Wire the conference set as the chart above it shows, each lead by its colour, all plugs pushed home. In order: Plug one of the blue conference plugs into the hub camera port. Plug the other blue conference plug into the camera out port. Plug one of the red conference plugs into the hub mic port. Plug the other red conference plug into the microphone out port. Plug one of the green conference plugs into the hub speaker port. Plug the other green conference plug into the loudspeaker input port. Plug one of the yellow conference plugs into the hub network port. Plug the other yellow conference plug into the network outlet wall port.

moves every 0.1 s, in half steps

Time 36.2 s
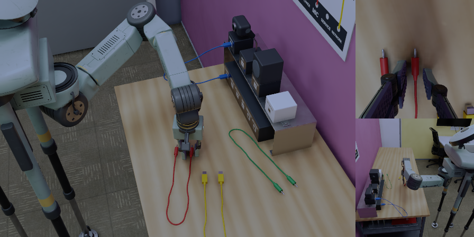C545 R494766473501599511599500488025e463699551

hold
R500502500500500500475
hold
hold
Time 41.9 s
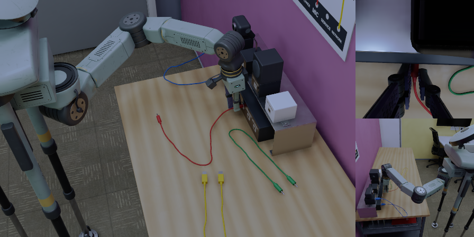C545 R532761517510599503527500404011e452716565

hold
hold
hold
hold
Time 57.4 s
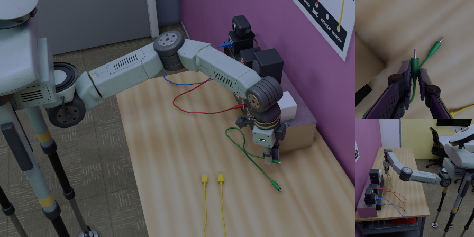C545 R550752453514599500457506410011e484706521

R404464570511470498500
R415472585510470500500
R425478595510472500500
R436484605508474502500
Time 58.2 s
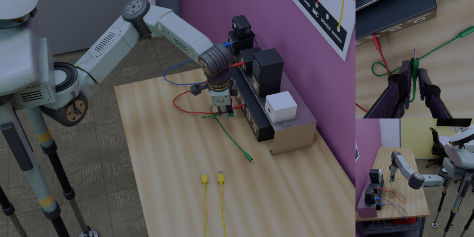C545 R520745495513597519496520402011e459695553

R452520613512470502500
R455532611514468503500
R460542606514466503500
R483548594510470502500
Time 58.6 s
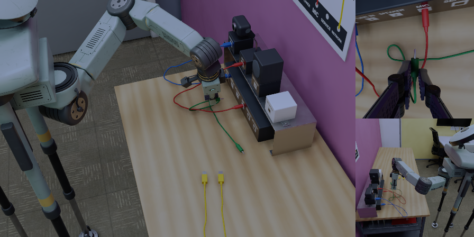C545 R512752518506595530518528406011e446695563

R511550576508478502500
R539544551506488501500
R551534529
R549520512
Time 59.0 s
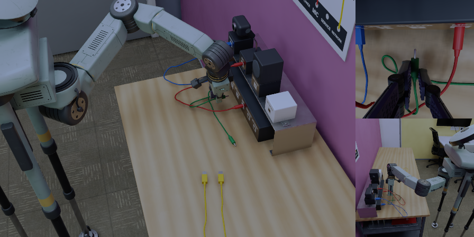C545 R518759527502594533525531408011e447699564

R537508508
R522502502
R508500502
hold
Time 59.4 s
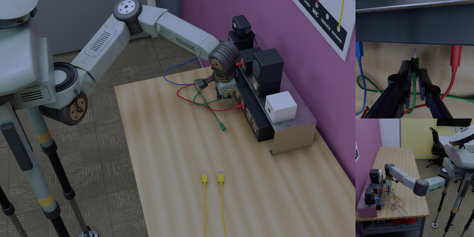C545 R523761528503594533525531408011e450701563

hold
R506498501
R512498500
R514500501
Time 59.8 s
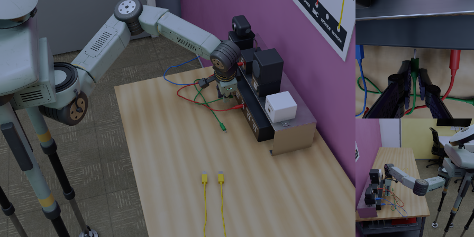C545 R525760528503594533525531408011e451700562

R512500502
R509500504
R509500504
hold
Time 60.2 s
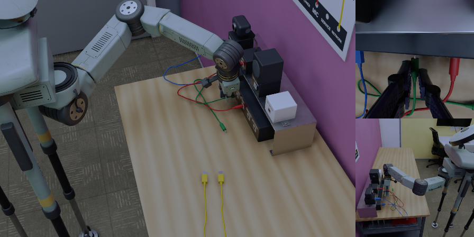C545 R526761528503594533525531408011e452701562

R506500501
hold
hold
R508500502
R512500502
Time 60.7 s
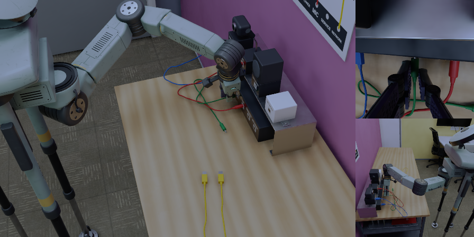C545 R527761529503594533525531408011e452701561

R514500503
R514500503
R518500504
R520500504
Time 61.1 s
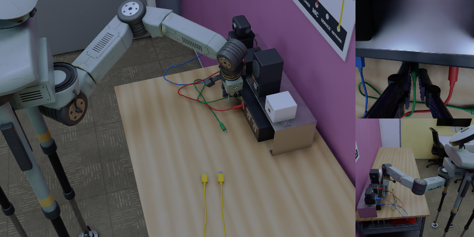C545 R529761529502594533525531408011e453701561

hold
hold
hold
R504500501
R500500498
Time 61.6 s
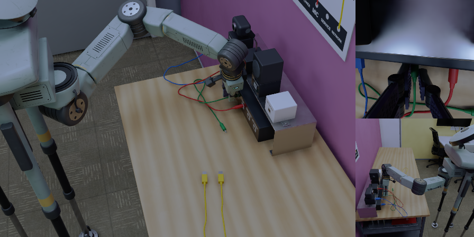C545 R529761529502594533525531408011e454701560

R498498498
hold
hold
R500498498500500500516
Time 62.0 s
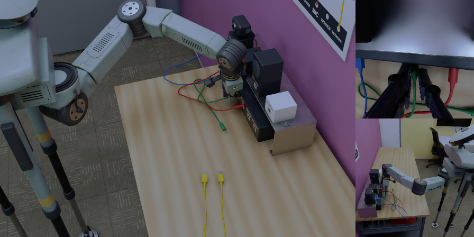C545 R529761529503594533525531408011e453701561

hold
hold
hold
hold
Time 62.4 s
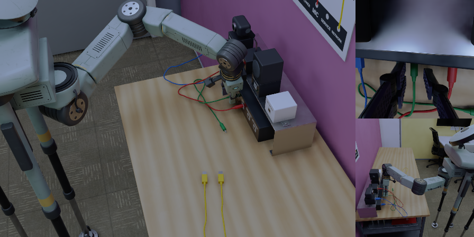C545 R529760529503594533525531408027e453701561

hold
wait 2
R494480499
R487460493498506500500
R481454474490528498500
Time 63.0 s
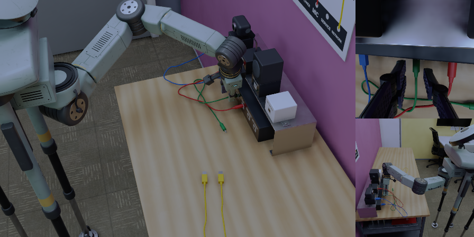C545 R528757528504594533524531408027e452699561

R477464450482552498500
R477484432475574501500
R477502424471586504511
R479512424472584509500
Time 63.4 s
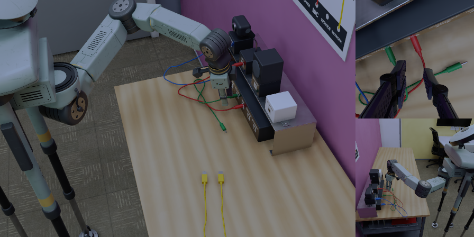C545 R523752516514598513478516404027e446702566

R481514433475574511517
R486512448482556511500
R490510467488538508500
R495506485493520503500
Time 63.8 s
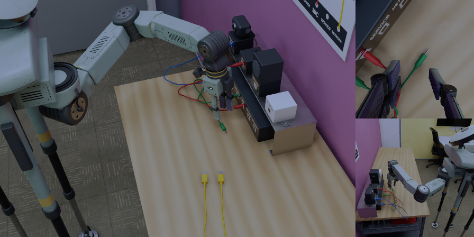C545 R520755505509599494439501420044e448710567

R497502495498506502500
hold
R500500500
R502504500500500500495
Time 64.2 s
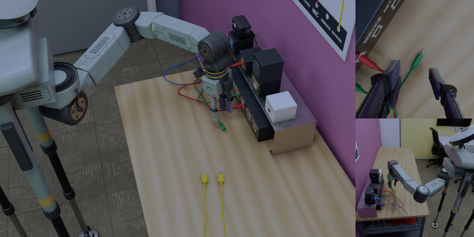C545 R519755504508599493437500422044e448711567

R502518500
R502534498500500500492
R502544498
R502546498
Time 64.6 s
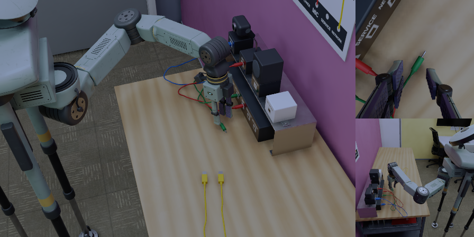C545 R520761504508599493437500422036e448714568

R500540500
R500530500
R500516500
hold
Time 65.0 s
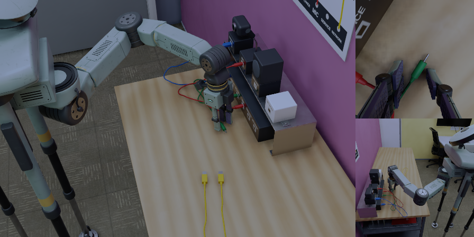C545 R520767504508599493437500422036e448717568

hold
R500504500500500500464
hold
hold
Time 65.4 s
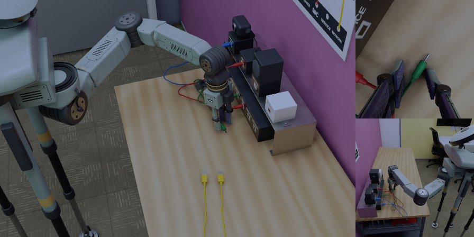C545 R520767504509599494437501422030e448717568

hold
hold
hold
hold
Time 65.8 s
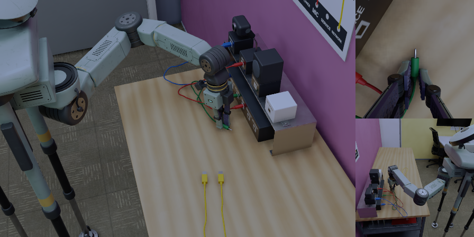C545 R520767504509599494437501422011e448717568

hold
hold
hold
R500480498
R497458493500494500500
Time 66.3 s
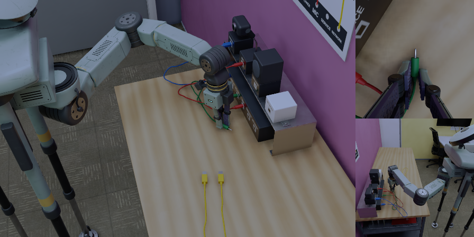C545 R520766504508599494437500422011e448717568

R492438468500474500500
R485430444500452500500
R484420438500432500500
R491410455500418500500
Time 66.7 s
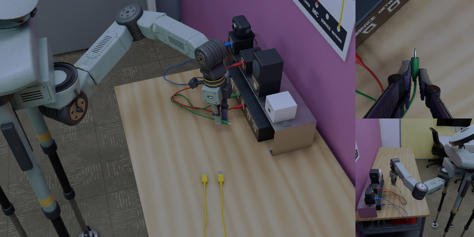C545 R518754496510599496457501410011e452706563

R505404503498420500500
R519400547498428500500
R534414574498440500500
R544440572500452500500
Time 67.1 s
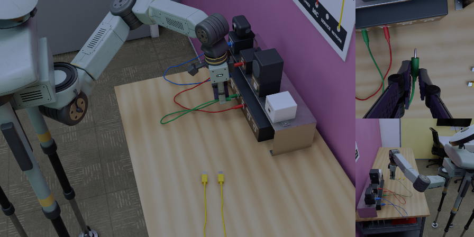C545 R520732501511599501514499401011e449693560

R554486554502470500500
R557524532502488500500
R551532519
R538518512
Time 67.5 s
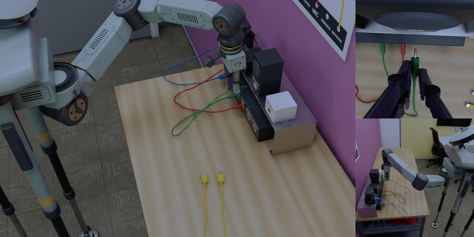C545 R531733509510599503528500404011e453693557

R519506506
hold
R502502500
hold
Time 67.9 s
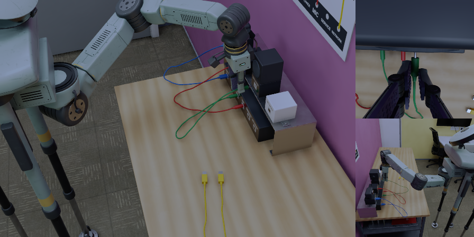C545 R534734509510599503527500404011e454694556

hold
R506500501500498500500
R510500502
R514500503
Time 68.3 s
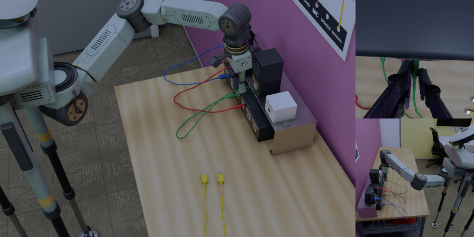C545 R535734510510599503528500404011e455694556

R512500502
R512500502
R510500502
R508500502
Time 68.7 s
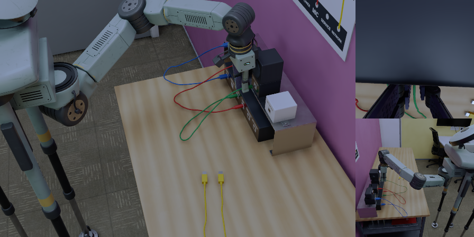C545 R537734510510599503528500404011e457694555

hold
hold
R508500502
R511500504
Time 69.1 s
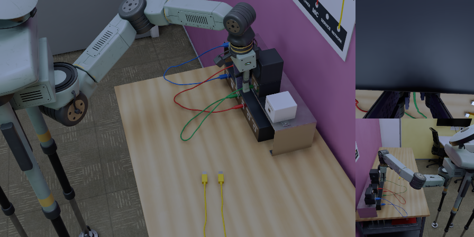C545 R538734510510599503528500404011e457694554

R513500505
R514500503
R518500504
R517502506
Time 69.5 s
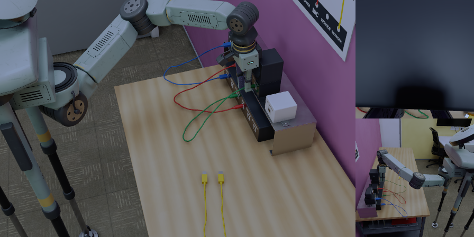C545 R540734511509600503528500404011e458694553

R513502505
hold
hold
R504500501
R500500500
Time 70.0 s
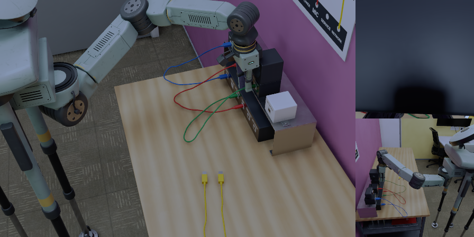C545 R540734511509599503528500404011e458694553

R498500500
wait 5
R498498500
hold
hold
R498498500500500500516
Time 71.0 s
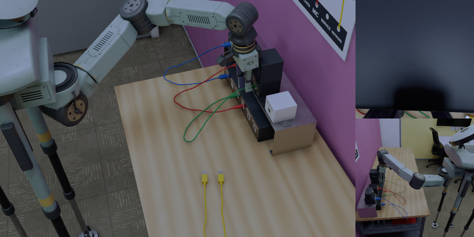C545 R540734511510599503528500404011e458694554

hold
hold
hold
hold
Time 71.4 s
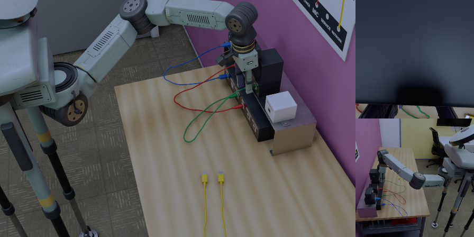C545 R539734511510599503528500404027e458694554

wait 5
R500502500
hold
hold
hold
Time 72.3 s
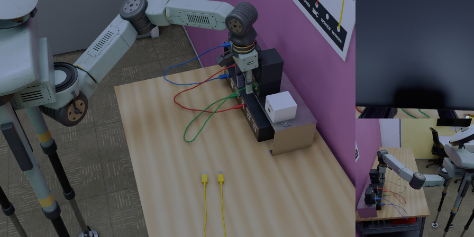C545 R539734511510599503528500404027e458694554

R496480499
R489462492500496500500
R479464465500480500500
R468486434500464500505
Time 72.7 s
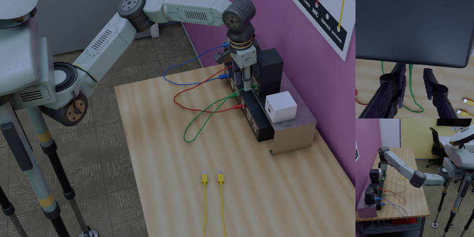C545 R536728506510599504537500407027e457691553

R466514407500448500500
R466538397500440500508e527492469
R465550393500438502500e536502462
R465554391498436502500e549524461
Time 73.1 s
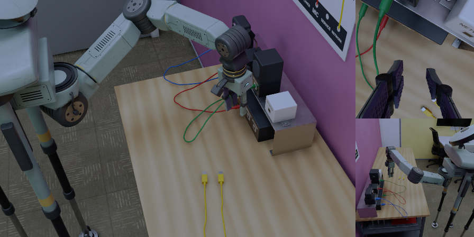C545 R529736485507599508571500430035e462689546

R465552391498436500500e550524455
R464552388498436500506
R465550393500436500500
R465552391500436500505e546510434
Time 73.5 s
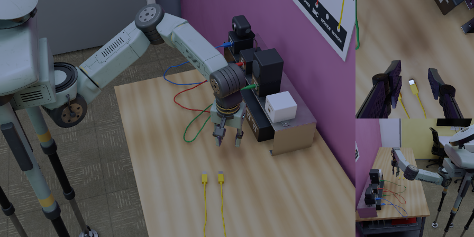C545 R521746462503599511595500469042e471691535

R469548400498440500500e544516435
R472542415498450500500
R480528439498462500500
R486518458498474500500
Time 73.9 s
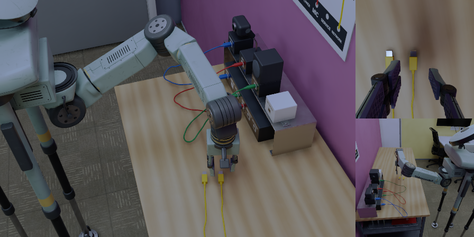C545 R516754446500599511600500501043e479693523

R494508478
R499504494500496500500
R500500500
hold
hold
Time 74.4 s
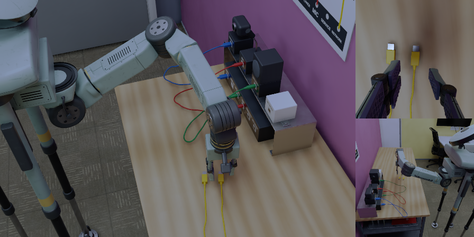C545 R516755445500599511600500505044e479693521

hold
R500516502500506500492
R499534504500510500487
R501546506498510500500
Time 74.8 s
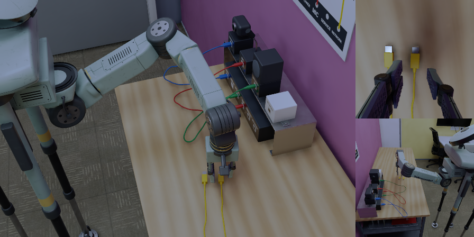C545 R516759445500599511600500500034e480695521

R501546504498508502500
R500538502500506500500
R498530500
R500516500
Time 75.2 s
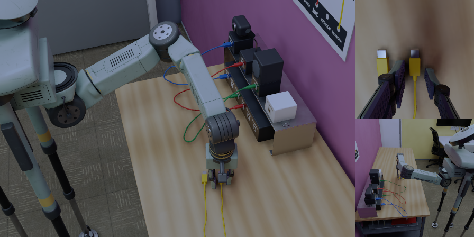C545 R515767446501599511600500497030e481699523

hold
R500502500500500500469
hold
hold
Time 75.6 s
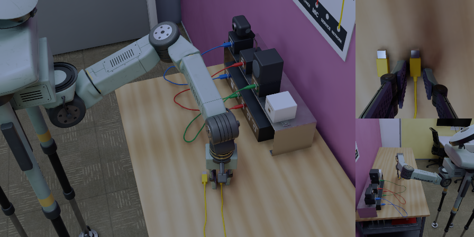C545 R515767446500599510600500497022e481699523

hold
hold
hold
hold
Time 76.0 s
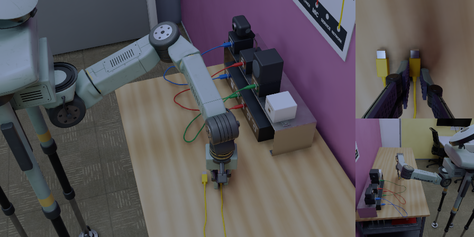C545 R515767446500599510600500497015e481699523

hold
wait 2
R502480502
R502458511500508500500
R503450537500534500500
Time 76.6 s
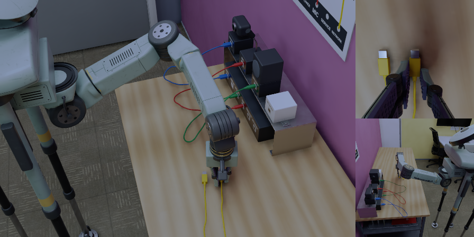C545 R516763446501599511600500495015e480697523

R505458566500562500500
R506472593500584502500
R506482601502592502500
R507490606502598500500
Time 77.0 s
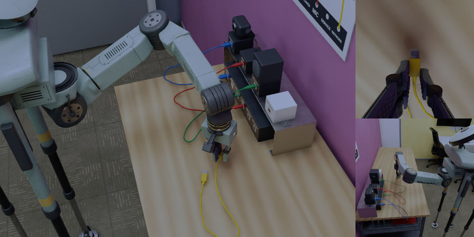C545 R517757461505599509588500452015e472698539

R509492606502598500500
R520498600500590500500
R537506591502578500500
R553522562502548500500
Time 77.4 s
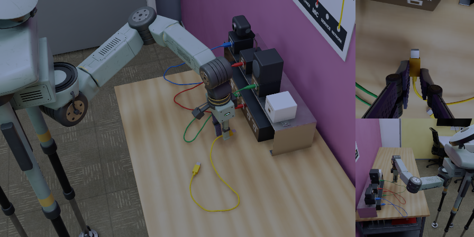C545 R521756484510599503533499406015e462705555

R560530535502520500500
R556524516
R541512508
R522502502
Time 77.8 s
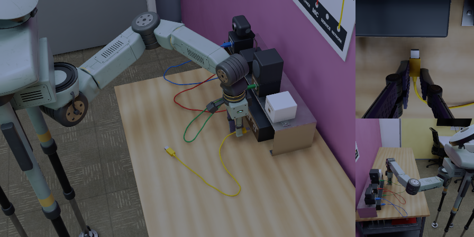C545 R532760489510600503525500403015e465709553

hold
R502500500
hold
hold
R506500501
